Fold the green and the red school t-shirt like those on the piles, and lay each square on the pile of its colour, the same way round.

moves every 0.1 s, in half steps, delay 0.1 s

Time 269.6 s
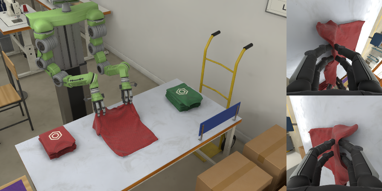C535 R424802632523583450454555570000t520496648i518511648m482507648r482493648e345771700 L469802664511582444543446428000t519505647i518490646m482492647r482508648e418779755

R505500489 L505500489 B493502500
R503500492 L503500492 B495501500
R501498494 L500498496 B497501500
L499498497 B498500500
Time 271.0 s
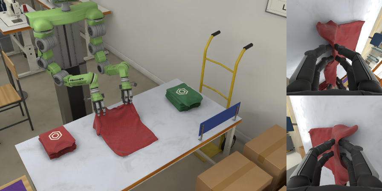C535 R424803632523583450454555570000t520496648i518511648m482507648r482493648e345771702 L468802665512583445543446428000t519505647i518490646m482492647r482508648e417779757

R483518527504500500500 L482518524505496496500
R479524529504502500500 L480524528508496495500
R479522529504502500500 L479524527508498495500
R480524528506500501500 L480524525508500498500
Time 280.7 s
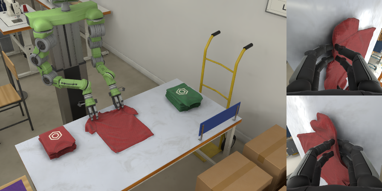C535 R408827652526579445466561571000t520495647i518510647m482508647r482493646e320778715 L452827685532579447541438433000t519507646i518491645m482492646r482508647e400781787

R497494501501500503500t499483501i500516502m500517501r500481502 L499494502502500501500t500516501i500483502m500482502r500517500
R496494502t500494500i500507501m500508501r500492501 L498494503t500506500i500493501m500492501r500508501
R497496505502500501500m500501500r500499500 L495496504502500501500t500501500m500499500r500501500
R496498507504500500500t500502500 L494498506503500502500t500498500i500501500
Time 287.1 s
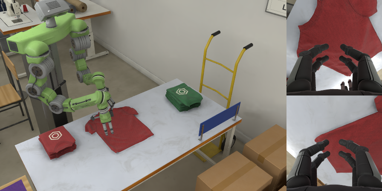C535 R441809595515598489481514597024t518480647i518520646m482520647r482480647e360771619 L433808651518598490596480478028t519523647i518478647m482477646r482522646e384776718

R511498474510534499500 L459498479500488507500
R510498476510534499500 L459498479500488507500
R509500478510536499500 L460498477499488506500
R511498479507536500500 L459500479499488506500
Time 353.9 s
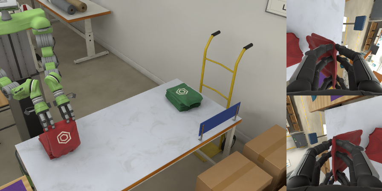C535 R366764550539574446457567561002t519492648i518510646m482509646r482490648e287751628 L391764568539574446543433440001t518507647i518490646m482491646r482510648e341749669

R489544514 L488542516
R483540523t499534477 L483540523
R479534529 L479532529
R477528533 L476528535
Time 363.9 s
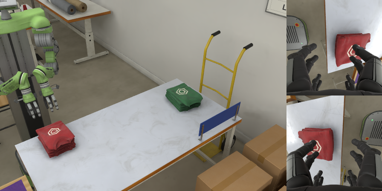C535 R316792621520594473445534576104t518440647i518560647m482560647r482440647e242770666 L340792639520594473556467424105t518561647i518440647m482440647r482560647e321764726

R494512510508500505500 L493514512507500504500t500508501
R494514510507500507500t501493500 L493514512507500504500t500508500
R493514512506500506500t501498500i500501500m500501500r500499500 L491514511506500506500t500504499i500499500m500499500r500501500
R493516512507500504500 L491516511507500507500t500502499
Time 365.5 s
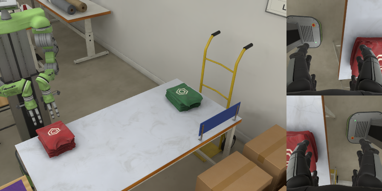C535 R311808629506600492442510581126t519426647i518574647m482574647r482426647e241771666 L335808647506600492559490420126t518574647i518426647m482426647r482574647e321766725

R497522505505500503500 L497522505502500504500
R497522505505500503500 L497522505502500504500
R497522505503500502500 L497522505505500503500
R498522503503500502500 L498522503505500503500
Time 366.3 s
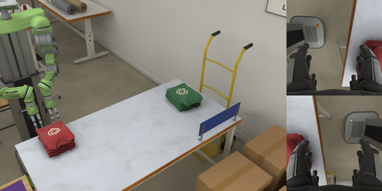C535 R310818630502600498442503581126t519426647i518574647m482574647r482426647e242774665 L334818648501600498559498419126t518574647i518426647m482426647r482574647e322769724

R497512501 L500512500500500500500
R500504500
hold
R499500502
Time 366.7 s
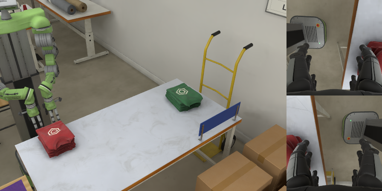C535 R310821630501600499442502581126t519426647i518574647m482574647r482426647e242774665 L334821647501600499559498419126t518574647i518426647m482426647r482574647e322769724

hold
hold
R500498500 L500500500
R501498498 L501500498
R503500495 L503500495
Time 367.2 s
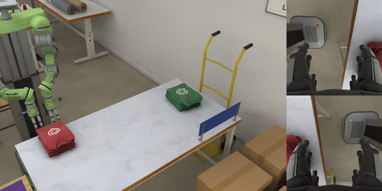C535 R310821629501600499442502581126t519426647i518574647m482574647r482426647e243774665 L334821647501600499559498419126t518574647i518426647m482426647r482574647e322769723

R504500493 L504498493
R504500493 L506498494
R504498493 L506498494
R505498496 L504500493
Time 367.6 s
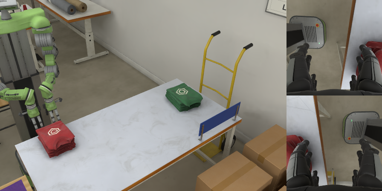C535 R311821628501600499442502581126t519426647i518574647m482574647r482426647e244774664 L336821646501600499559498419126t518574647i518426647m482426647r482574647e322769722

R506498494 L504500493
R504500493 L506498494
R504500493 L506498494
R502500497 L503498495
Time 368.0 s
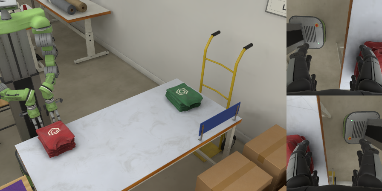C535 R313821626501600499442502581126t519426647i518574647m482574647r482426647e246774663 L337821644501600499559498419126t518574647i518426647m482426647r482574647e322769720

R501498498 L502500497
hold
R500498500
R500500500499498502500
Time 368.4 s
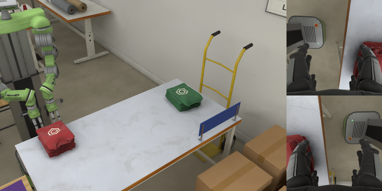C535 R313821626501600499442502581126t519426647i518574647m482574647r482426647e246774663 L338821643501600499559498419126t518574647i518426647m482426647r482574647e322769719

Re499492502
R499498502500500500500
hold
hold
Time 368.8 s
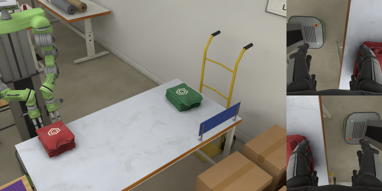C535 R313821626501600499441501581126t519426647i518574647m482574647r482426647e246774663 L338821643501600499559498419126t518574647i518426647m482426647r482574647e322769719

R499498502 L499496502502500501500
R499496502503500502500 L499496502503502502500
R500494500505500503500 L501494498505502503500
R501492498507500504500 L501492498507500504500
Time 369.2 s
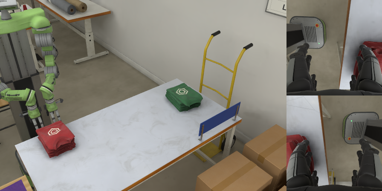C535 R313820626500600501441499581126t519426647i518574647m482574647r482426647e247773662 L338820643499600501558501419126t518574647i518426647m482426647r482574647e323768717

R502492497507500504500 L501492498507500504500
R502492497507500504500 L501492498507500504500
R502492497507500504500 L502492497508500505500
R502492497507502504500 L503492495507500504500
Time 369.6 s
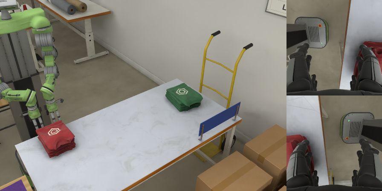C535 R314819625496600506441493581126t519426647i518574647m482574647r482426647e251771660 L338819643496600506558508419126t518574647i518426647m482426647r482574647e324766713

R503494495507500504500 L503494495506500506500
R503496495505500503500 L503496495504500505500
R503498495503500502500 L506498494
R504498493 L504498493
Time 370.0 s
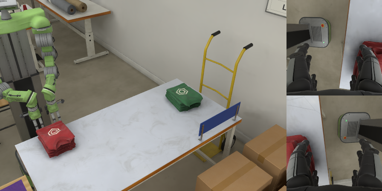C535 R314818624494599510442488580126t519426647i518574647m482574647r482426647e254769658 L339818641493599510558512419126t518574647i518426647m482426647r482574647e325765710

R504498493 L504498493
R503498495 L503500495
R503498495 L502500497
L502498497
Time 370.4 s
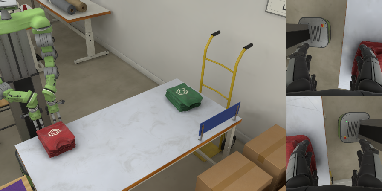C535 R315818622494599510442488580126t519426647i518574647m482574647r482426647e255769657 L340818640493599510558512419126t518574647i518426647m482426647r482573647e325765708

R501500498
hold
hold
hold
R493498512 L493498512
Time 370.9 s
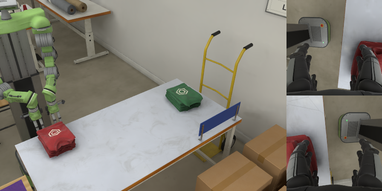C535 R316818622494599510442488580126t519426647i518574647m482574647r482426647e256769656 L340818640493599509558512419126t518574647i518426647m482426647r482573647e326765708

R486496522497500501500 L486496522499498497500
R479486529494500499500 L479486529496498495500
R477474533492500495500 L478474531493500493500
R480462528488500493500 L481462526490500494500
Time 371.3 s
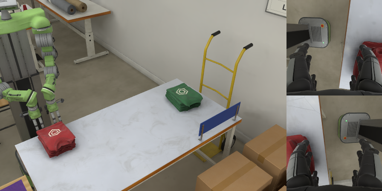C535 R313816626495600507442491581126t519426647i518574647m482574647r482426647e250769661 L337816644495600507559509420126t518574647i518426647m482426647r482574647e323765715

R488452519488500493500 L487454518488500493500
R495450508486500492500 L492450509487500490500
R496450502486498489500 L497450505486500489500
R496450502484498488500 L501450503484500488500
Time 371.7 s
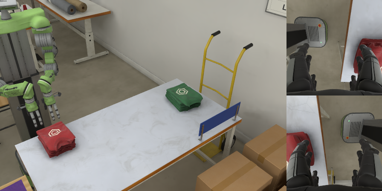C535 R311806629502600497442503581126t519426647i518574647m482574647r482426647e244768664 L335806647502600498559497419126t518574647i518426647m482426647r482574647e322763722

R497450501483500489500 L501450503484500488500
R497450501483500489500 L501450503484500488500
R496452500482500487500 L501452503482500487500
R497452498482500487500e487504506 L503452502482500487500e499490528
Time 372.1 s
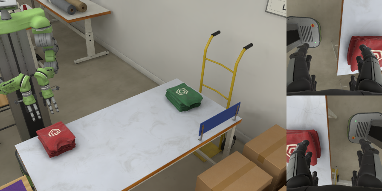C535 R310795628511598485442518579126t519426647i518574647m482574647r482426647e239767666 L336795647511598486558482420126t518574647i518426647m482426647r482574647e321762728

R498452496484500488500 L503452502484500488500
R499452494483500489500 L504452500484500488500
R498454492483500489500 L507454500484500488500
R499462494485500490500 L508462498486500489500
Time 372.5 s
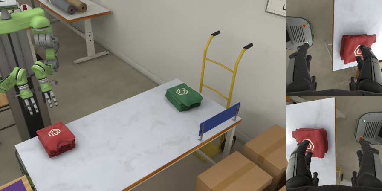C535 R310785627519594473444533576126t519426647i518574647m482574647r482426647e237767667 L337785646520594473556467424126t518574647i518426647m482426647r482574647e321761732

R499474494490500494500 L506474499490500494500
R499486497495500497500 L503486499495500497500
hold
hold
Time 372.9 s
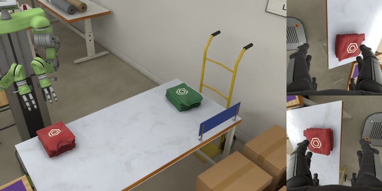C535 R310780626524591467446541574126t519426647i518574647m482574647r482426647e236767667 L338780646524591467554460426126t518574647i518426647m482426647r482574647e321761733

hold
hold
hold
hold
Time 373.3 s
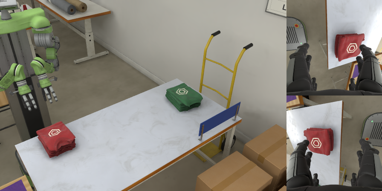C535 R310780626523591467446541574126t519426647i518574647m482574647r482426647e236767667 L338780646524592468554460426126t518574647i518426647m482426647r482574647e321761733

R500500500
hold
hold
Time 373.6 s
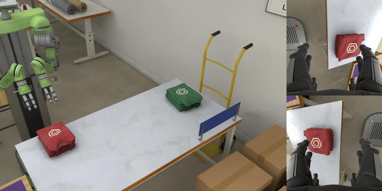C535 R310780626523591467446541574126t519426647i518574647m482574647r482426647e236767667 L338780646524592468554460426126t518574647i518426647m482426647r482574647e321761733

hold
hold
hold
hold
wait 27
done
